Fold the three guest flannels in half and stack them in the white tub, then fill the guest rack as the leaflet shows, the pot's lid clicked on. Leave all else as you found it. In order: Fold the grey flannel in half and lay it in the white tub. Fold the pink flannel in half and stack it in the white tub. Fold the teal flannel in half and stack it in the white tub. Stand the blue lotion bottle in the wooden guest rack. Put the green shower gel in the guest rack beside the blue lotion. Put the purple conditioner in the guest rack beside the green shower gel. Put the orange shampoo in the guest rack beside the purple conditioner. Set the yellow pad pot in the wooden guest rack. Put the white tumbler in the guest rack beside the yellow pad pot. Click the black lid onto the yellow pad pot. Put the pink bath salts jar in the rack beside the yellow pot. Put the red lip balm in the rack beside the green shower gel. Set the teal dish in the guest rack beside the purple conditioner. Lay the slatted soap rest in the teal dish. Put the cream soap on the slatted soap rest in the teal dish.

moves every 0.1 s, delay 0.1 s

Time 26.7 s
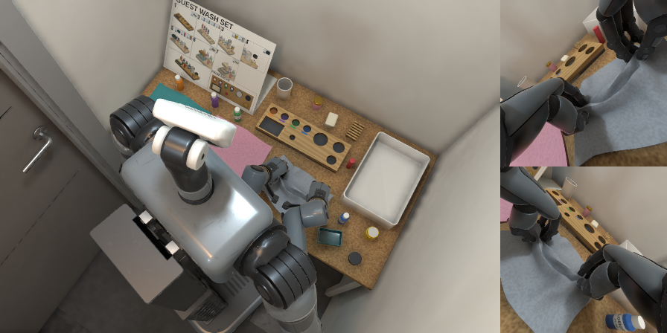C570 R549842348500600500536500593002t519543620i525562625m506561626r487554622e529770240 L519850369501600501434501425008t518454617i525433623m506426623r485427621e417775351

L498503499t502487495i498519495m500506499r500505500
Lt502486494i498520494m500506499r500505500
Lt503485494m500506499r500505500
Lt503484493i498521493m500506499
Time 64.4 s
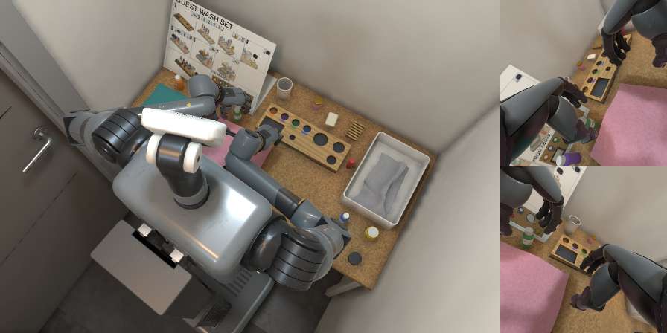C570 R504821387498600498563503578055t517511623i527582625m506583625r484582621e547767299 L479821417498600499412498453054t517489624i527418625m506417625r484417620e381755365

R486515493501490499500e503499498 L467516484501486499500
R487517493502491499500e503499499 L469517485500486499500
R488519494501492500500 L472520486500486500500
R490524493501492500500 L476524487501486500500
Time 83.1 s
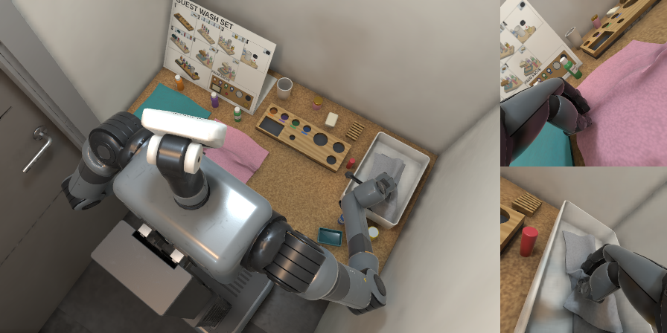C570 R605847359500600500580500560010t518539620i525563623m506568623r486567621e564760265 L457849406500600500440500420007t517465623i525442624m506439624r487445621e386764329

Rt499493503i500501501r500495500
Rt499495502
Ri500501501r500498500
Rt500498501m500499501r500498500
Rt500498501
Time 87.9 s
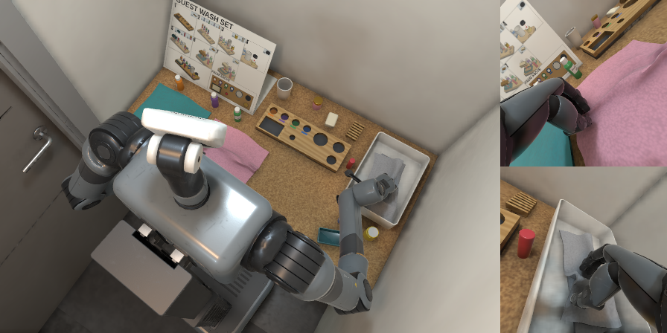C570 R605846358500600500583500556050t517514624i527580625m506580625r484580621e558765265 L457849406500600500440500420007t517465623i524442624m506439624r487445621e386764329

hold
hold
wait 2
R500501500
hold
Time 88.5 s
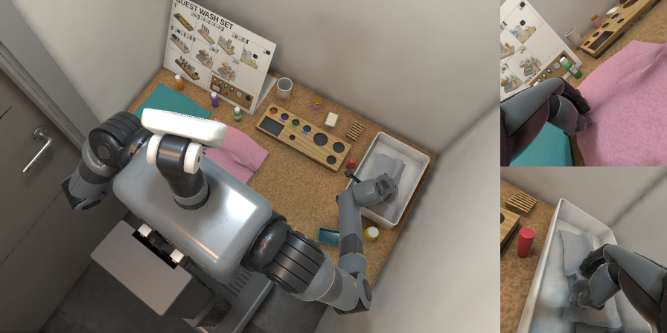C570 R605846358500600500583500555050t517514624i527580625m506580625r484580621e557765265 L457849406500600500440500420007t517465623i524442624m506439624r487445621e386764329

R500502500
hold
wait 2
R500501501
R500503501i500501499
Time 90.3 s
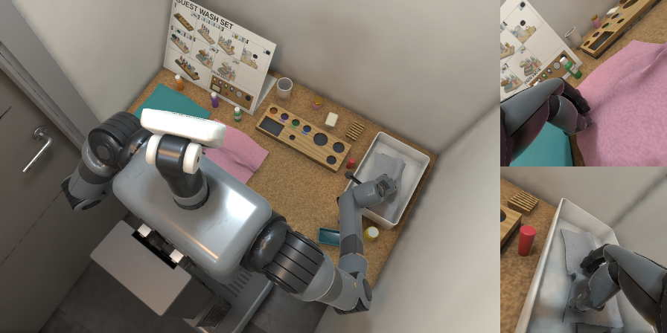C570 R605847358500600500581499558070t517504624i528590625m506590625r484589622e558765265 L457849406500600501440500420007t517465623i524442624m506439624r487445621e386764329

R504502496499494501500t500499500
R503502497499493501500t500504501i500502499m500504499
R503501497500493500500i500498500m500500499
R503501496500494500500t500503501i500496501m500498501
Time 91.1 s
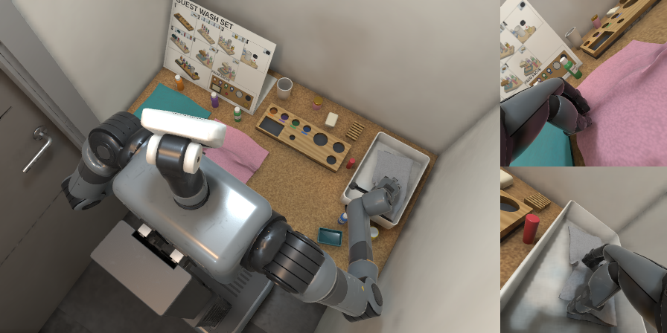C570 R608847355500600501569499572082t517502624i528600624m506602624r483595621e562760261 L457849406500600500440500420007t517465623i524442624m506439624r487445621e386764329

Rt501513499i499488500m500493500r500496500
Rt500508498i499488499m500489500r501491500
Rt499501499r501487500
Rt499498499m500493500r501489500
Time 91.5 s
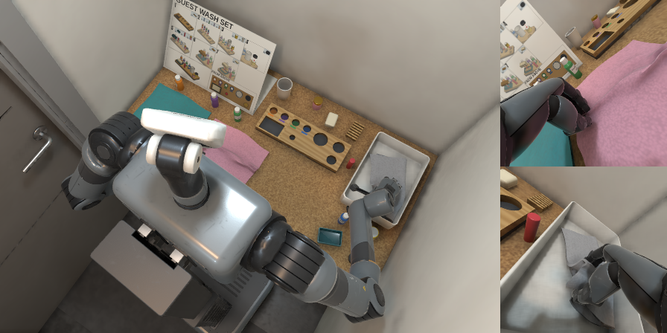C570 R608847355501600501567499574048t518522623i527583625m506590625r484588621e563760261 L457849406500600500440500420007t517465623i524442624m506439624r487445621e386764329

Rm500494500r501491500
Rt500498500m500496500
Rr500496500
Rm500498500
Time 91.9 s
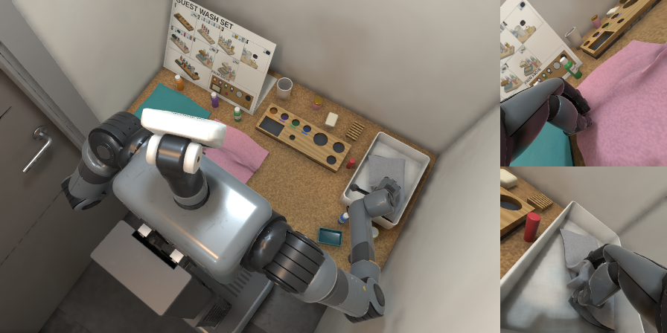C570 R608847355501600501567499574046t517520623i527580625m506584625r485578621e563760261 L457849406500600500440500420007t517465623i524442624m506439624r487445621e386764329

R499501499t500499500
R499498500499501501500
R499493502499503501500r500499499
R499487503500505500500t500499500
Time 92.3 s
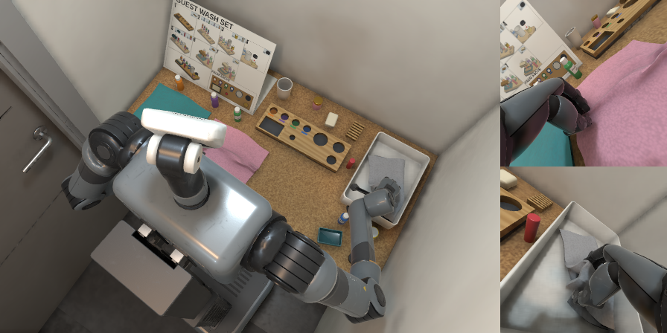C570 R608846355500600500568500573046t517519623i527580625m506583625r485576621e563760260 L457849406500600500440500420007t517465623i524442624m506439624r487445621e386764329

R498483504500506500500
R497481505500508500500
R496480506500510500500
R493481506500511500500
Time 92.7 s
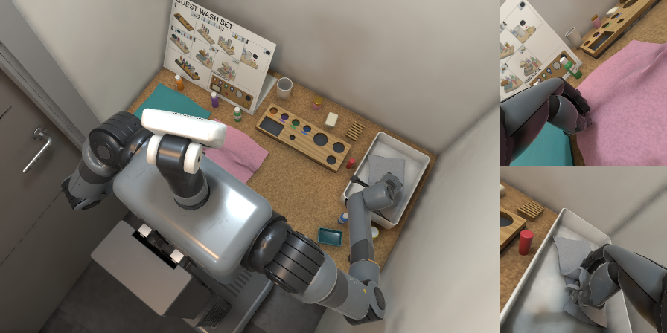C570 R607839357500600500575500566046t517518623i526579625m506582625r485575621e563759259 L457849406500600500440500420007t517465623i524442624m506439624r487445621e386764329

R491481506500512500500
R489482507499513500500t500493501i500503500m500501500r499507500
R489483507499514500500t500487501i501509500m500506500r499513500
R487484508500514500500t500483500i501514500m500512500r498517501
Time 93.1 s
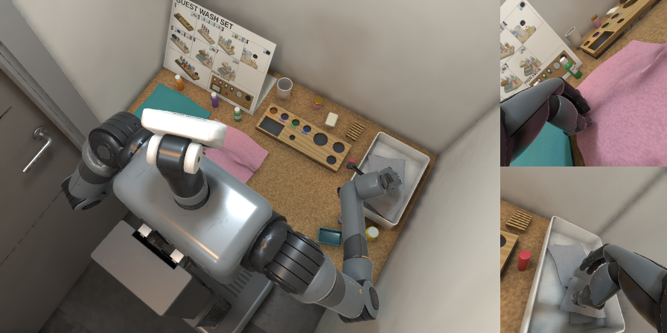C570 R602830359500600500588500548054t517512624i527582625m506584625r484582621e559763261 L457849406500600500440500420007t517465623i524442624m506439624r487445621e386764329

R486484507500514500500t500485500i501513500m500512500r499514500e494507510
R487484507499514500500r499509500e495506512
R487484507499514500500
R487484508500514500500
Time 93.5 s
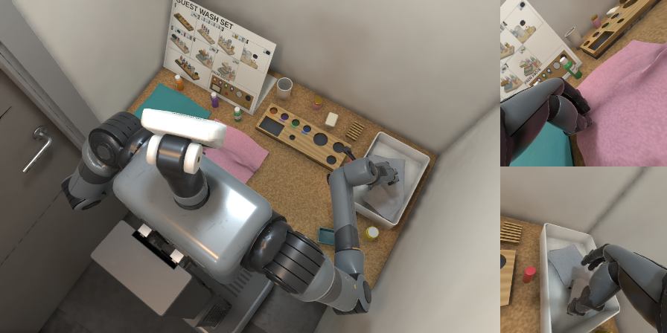C570 R597824362500600500595500531081t517498624i528595625m506595625r483595621e557765264 L457849406500600500440500420007t517465623i524442624m506439624r487445621e386764329

R487485507500513499500m500501500
R488487506499512500500
R491489505499509500500
R494492504500506500500
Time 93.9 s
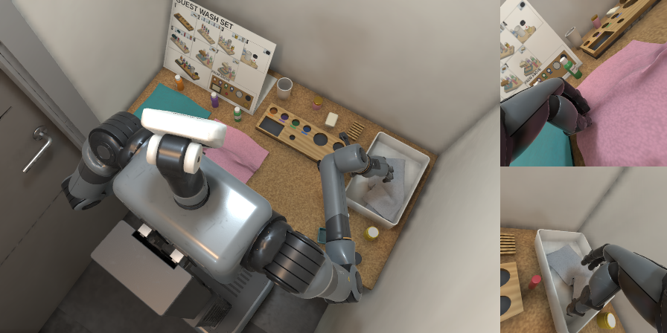C570 R592817365500600500599500511082t517497624i528595625m506596625r483596621e553769272 L457849406500600500440500420007t517465623i524442624m506439624r487445621e386764329

R496495502500504500500
R498498501
hold
hold
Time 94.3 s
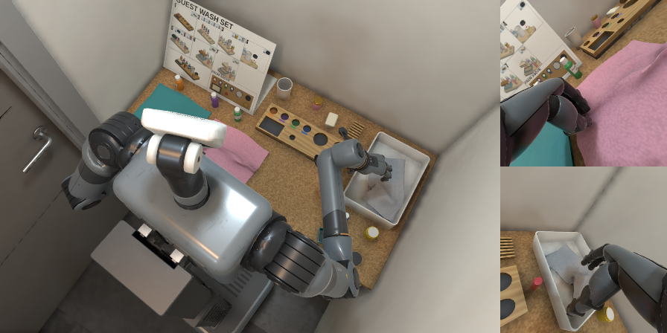C570 R591816365500600500600500507082t517497624i528595625m506596625r483596621e552769273 L457849406500600500440500420007t517465623i524442624m506439624r487445621e386764329

R500501501
R500504501e502502501 L499502499e498502500
R499508500e502507500 Le496505500
R500512500e501512500 Le494509500
R500515500e500516500 Le493511500
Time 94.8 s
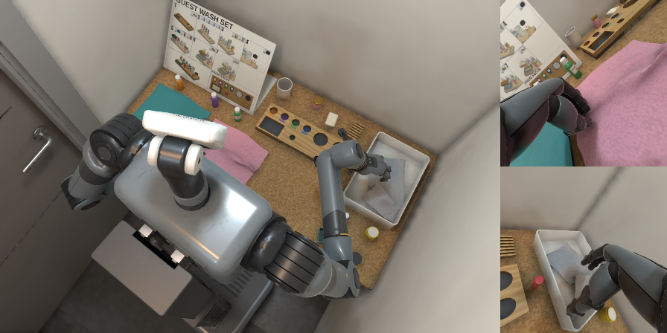C570 R590818365500600500600500507082t517497624i528595625m506596625r483596621e552770273 L457849406500600500440500420007t517465623i524442624m506439624r487445621e385765329

R500517500e500518500 Le492512500
R500517500e500518500 Le492513500
R500517500e500518500 Le493512500
R500515500e500516500 Le494511500
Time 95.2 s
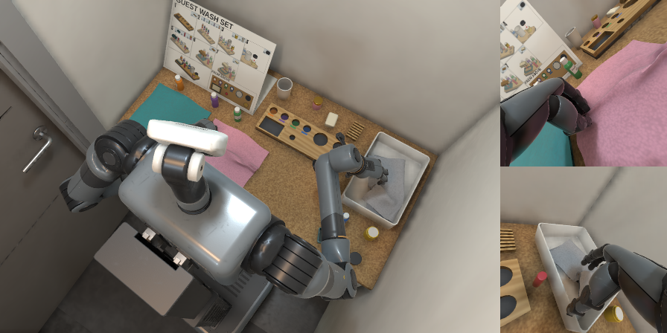C570 R590826365500600500600500507082t517497624i528595625m506596625r483596621e552778273 L457849406500600501440500420007t517465623i524442624m506439624r487445621e382770329

R500513500e500513501 L498503500e495509500
R500509500e500509501 Le497507500
R500505500
hold
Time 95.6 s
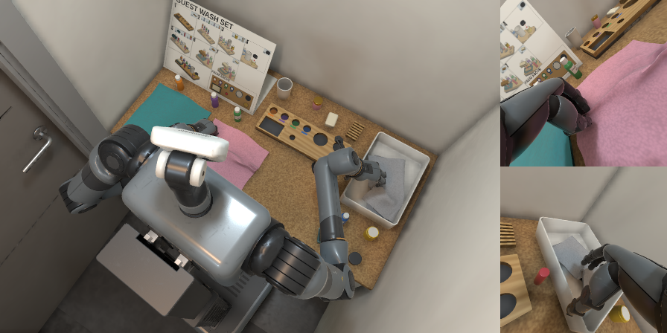C570 R591831365500600500600500507082t517497624i528595625m506596625r483596621e552784273 L457849406500600500439500420007t517465623i524442624m506439624r487445621e380775329

hold
hold
R502499502t500502500i500498500m500496500r500496500
R506497503500498500500t500508500i499492500m500490500r501491500
R510496504500497500500t500510500i499490500m500488500r501488500
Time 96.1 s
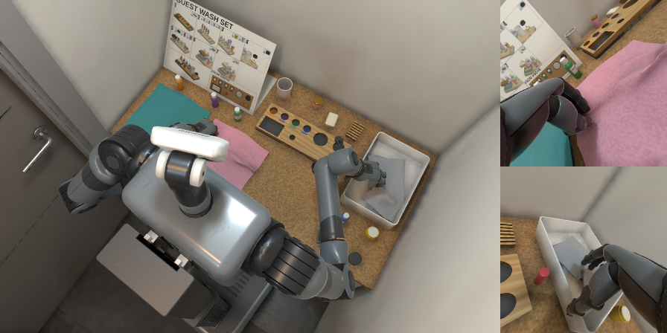C570 R591831366500600500600500508079t517498624i528594625m506594625r483594621e553783273 L457849406500600500439500420008t517465623i524442624m506439624r487445621e380774329

R512495504499496500500t500509500i499490500m500488500r501488500
R514494505500495500500t500509500i499490500m500488500r501488500
R516494506500495500500t500509500i499490500m500488500r501488500
R516496506500495500500t500509500i499489500m500488500r501488500
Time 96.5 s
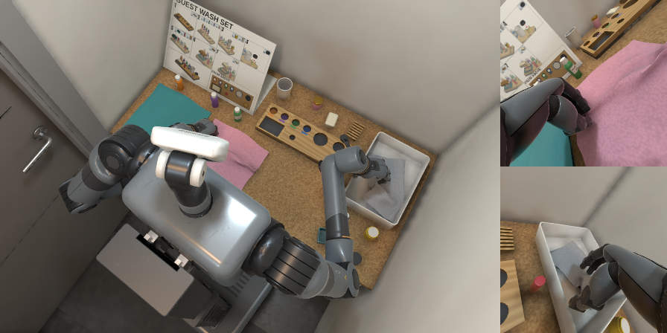C570 R596829367500600500599500513056t517509624i527582625m506580625r484581621e555782274 L457849406500600500439500420008t517465623i524442624m506439624r487445621e380774329

R516498507500494500500t500509500i499487500m500488500r501488500
R515502507500493500500t500509500i499487500m500495500r500495500
R514505507500494500500t500511500i499493500m500495500r500495500
R513508508500494500500i500497499m500499499r500496500
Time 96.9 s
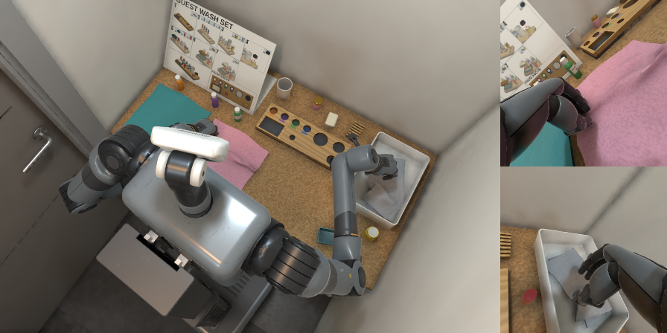C570 R603828370500600500598500522031t517520624i525567625m506567625r486567621e559780275 L457849406500600500439500420008t517465623i524442624m506439624r487445621e380774329

R512509509500493499500t500509498i499494498m500494499
R510512508500493500500t500502499i500499499m500498500
R509513507501494500500t500505499i500498500m500500501
R508514507501495500500t501513496i500494498m500499499
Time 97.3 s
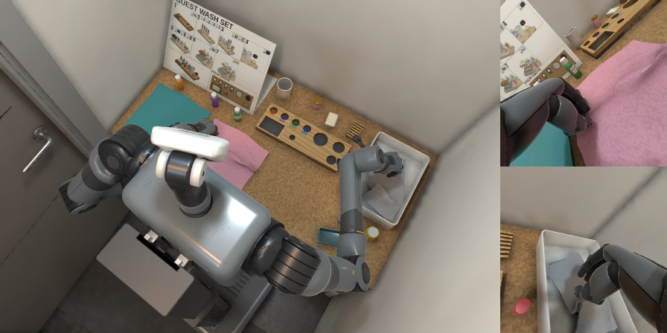C570 R609832373500600499595501532016t517530623i525561624m506563624r486563621e561778278 L457849406500600500439500420008t517465623i524442624m506439624r487445621e380774329

R506515506500495500500t500499500i500501500m500499500
R504516504500496500500t501506498i500497499m500497499
R503516503t499494503i500505502m500501501
R501515502501498499500e501500502
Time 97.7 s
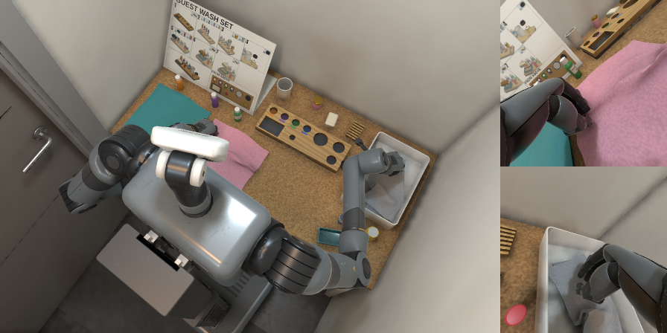C570 R612840376500600499592501539009t518535622i525560623m506562624r486563621e561778281 L457849406500600500439500420008t517465623i524442624m506439624r487445621e380774329

R500513501t499495502
R500510500t500498500i500501500
R499507500
hold
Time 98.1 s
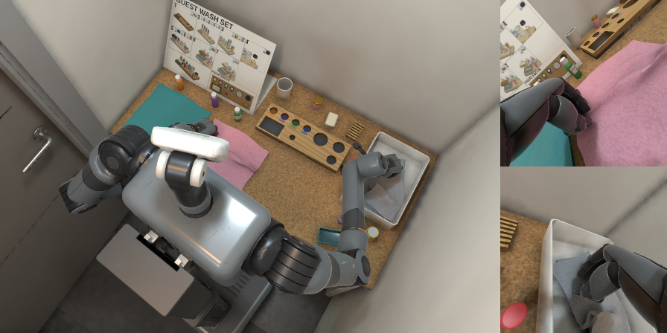C570 R612845376500600500592500540016t517531624i525563625m506563625r486563621e561778282 L457849406500600500439500420008t517465623i524442624m506439624r487445621e379775329

hold
R500500501
hold
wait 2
R499504500
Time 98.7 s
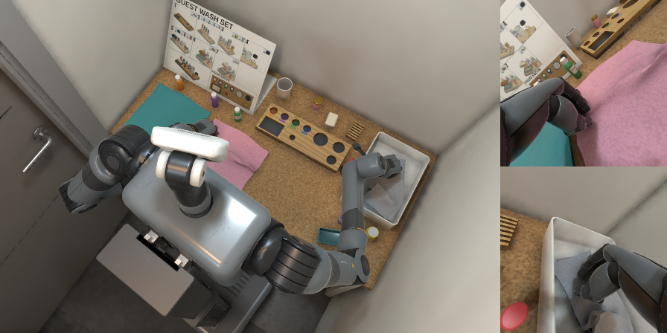C570 R612846376500600500592500540016t517530624i525563625m506563625r486563621e561778282 L457849406500600500439500420008t517465623i524442624m506439624r487445621e380775329

R499508500
R500506500
hold
hold
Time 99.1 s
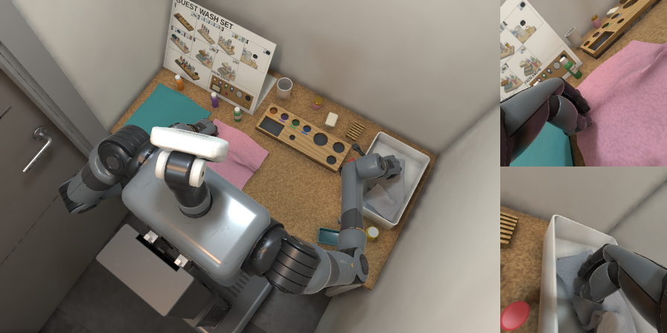C570 R612847376501600500592499540016t517530623i525563625m506563625r486563621e561778282 L457849406500600500439500420008t517465623i525442624m506439624r487445621e380775329

R500502500 L499503500
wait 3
R501501501499501501500
R504501502499503501500
R507502503500505500500
R508502504500507500500
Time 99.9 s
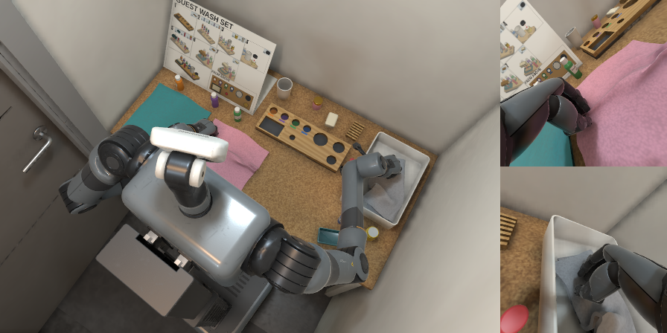C570 R613847377500600500593500537016t517530623i525563624m506563624r486563621e561778285 L457849406500600500439500420008t517465623i524442624m506439624r487445621e380775329

R509501504500509500500t500501500
R510501505500509500500
R511501504499509499500i500502500
R511501504499510499500
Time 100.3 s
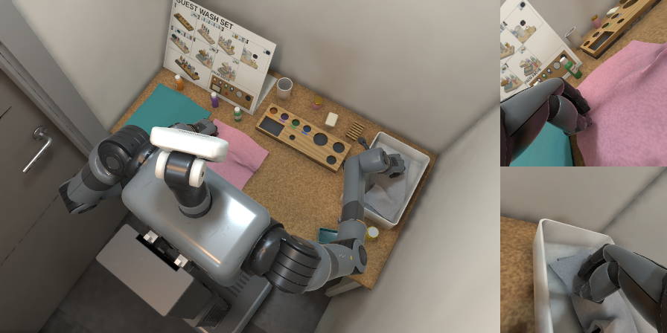C570 R617847379500600500597500525015t517530624i525562624m506563624r486563621e560777291 L457849406500600500439500420008t517465623i524442624m506439624r487445621e380775329

R510501504500510500500i500502501
R509501504500509500500
R509501502500508500500
R507501502500507500500m500501500
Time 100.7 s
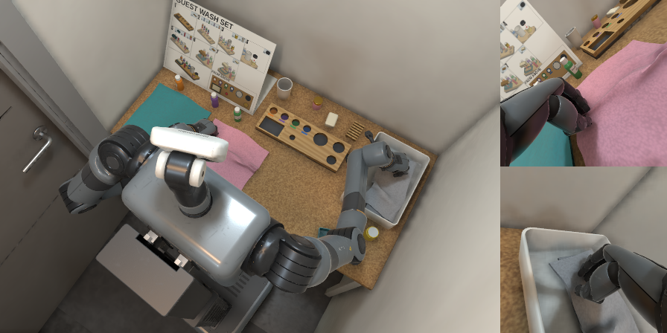C570 R621847380500600500599500513016t517531624i525563625m506563624r486563621e559776297 L457849406500600500439500420008t517465623i524442624m506439624r487445621e380775329

R505501502500505500500
R504501501500503499500m500502500
Ri500501500
hold
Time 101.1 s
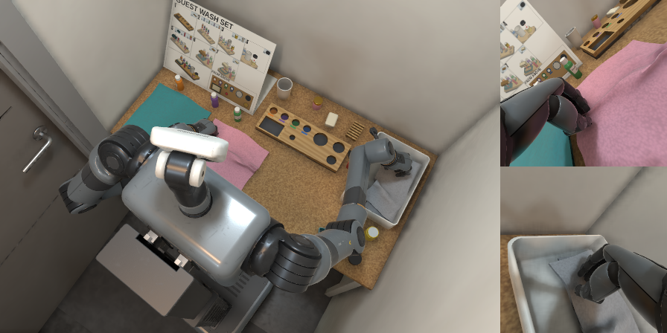C570 R624847381500600500600500505016t517531624i525563625m506563624r486563621e559775301 L457849406500600500439500420008t517465623i524442624m506439624r487445621e380775329

hold
R499500499500499500500t501500500m500500501
R497499498500497500500
R496498496500494500500
R495497494500492500500
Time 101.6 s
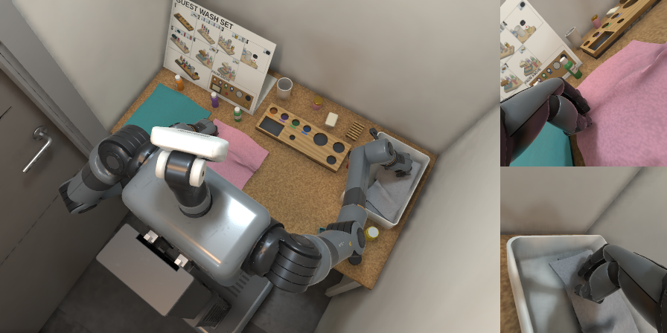C570 R623846380500600500600500507016t517531623i525564625m506564625r486563621e559775299 L457849406500600500439500420008t517465623i524442624m506439624r487445621e380775329

R494497492500491500500i500499500
R493497491500490501500t499499500
R492498490500490501500m500499499
R492500490500490500500
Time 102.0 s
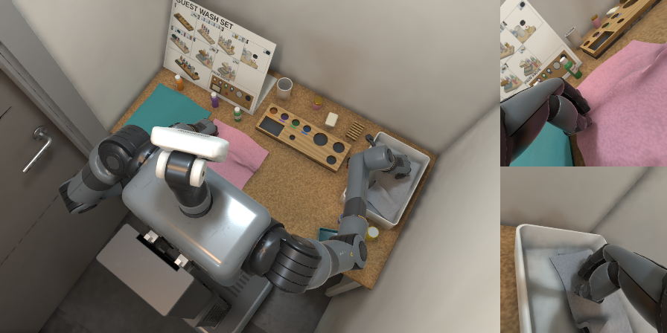C570 R620845376500600500598500522016t517531623i525563625m506564625r486563621e561778288 L457849406500600500439500420008t517465623i524442624m506439624r487445621e380775329

R492501490500491500500
R492501490500491500500
R492501489500492500500
R491501488500493500500
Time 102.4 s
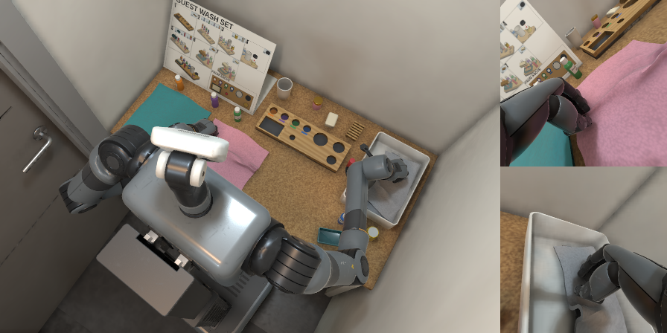C570 R617846371500600500593500535016t517530623i525563625m506563624r486563621e561778279 L457849406500600500439500420008t517465623i524442624m506439624r487445621e380775329

R492500488500494500500
R491500488500495501500
R491501487500496501500
R491501486500497500500
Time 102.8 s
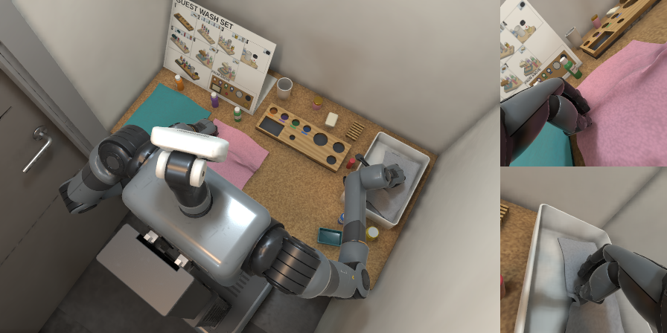C570 R613846367500600500590500543016t517530623i525563625m506563624r486563621e561779273 L457849406500600500439500420008t517465623i524442624m506439624r487445621e380775329

R492500486500497500500e501497482
R492500487
R491500486500498500500
R491500486
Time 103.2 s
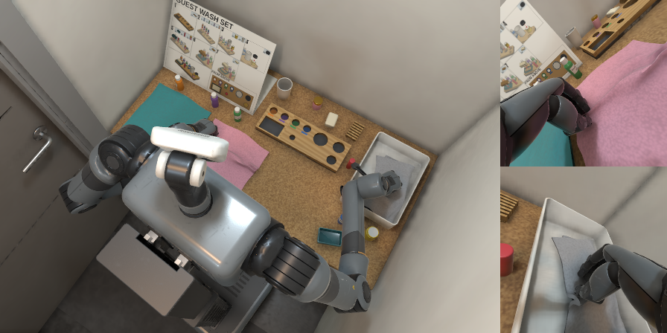C570 R610846361500600500589500546016t517530623i525563625m506563624r486563621e560778265 L457849406500600500439500420008t517465623i524442624m506439624r487445621e380775329

R491500486
R492500487
R492500488
R493500490
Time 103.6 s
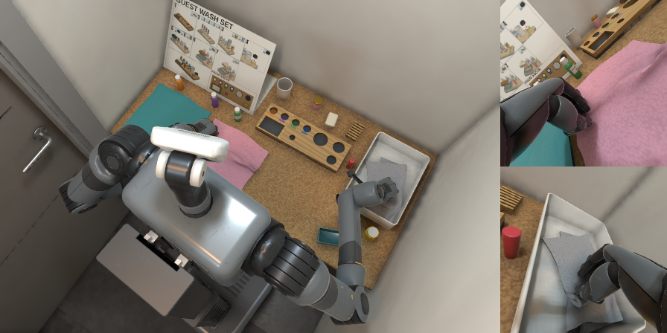C570 R606846355500600500588500548016t517530623i525563625m506563624r486563621e558778258 L457849406500600500439500420008t517465623i524442624m506439624r487445621e380775329

R495500493
R497500496
hold
R500500499
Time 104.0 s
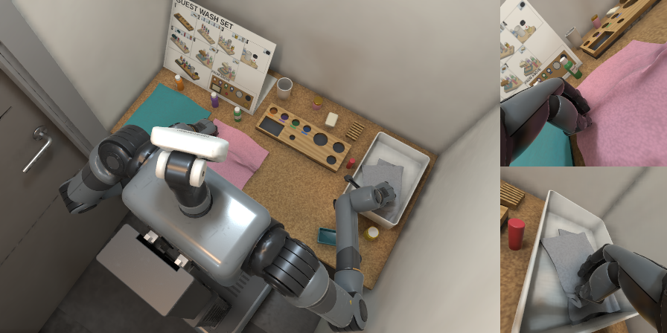C570 R604846351500600500588500548016t517530623i525563625m506563624r486563621e557777254 L457849406500600500439500420008t517465623i524442624m506439624r487445621e380775329

R500500500
hold
R499499501t500497500i500503500m500503500r500503500
R498493502499501500500t500492500i501509500m500509500r499509500
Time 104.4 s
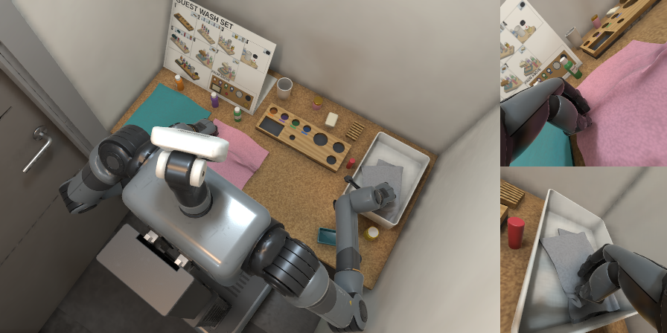C570 R604846351500600500588500548016t517530623i525563625m506563624r486563621e557777254 L457849406500600500439500420008t517465623i524442624m506439624r487445621e380775329

R497486504500503500500t500486500i501514500m500514500r499510500
R495478506500505500500t500486500i501514500m500514500r499511500e503499502
R492472508500506500500r499510500e503499504
R489467510500507500500e502501507
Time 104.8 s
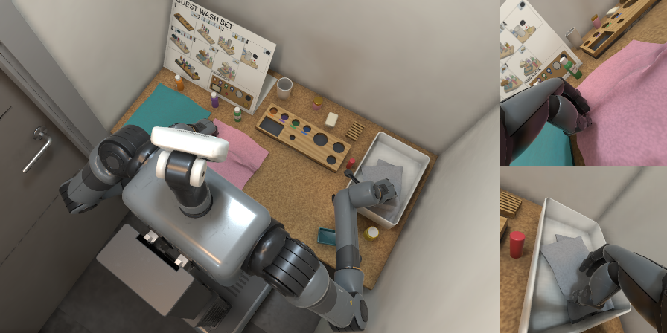C570 R602837353500600500591500542047t517516624i526579625m506579624r485577621e558777255 L457849406500600500439500420008t517465623i524442624m506439624r487445621e380775329

R486466511500507500500
R482469511499505500500
R479473512499503500500
R474479512499500500500
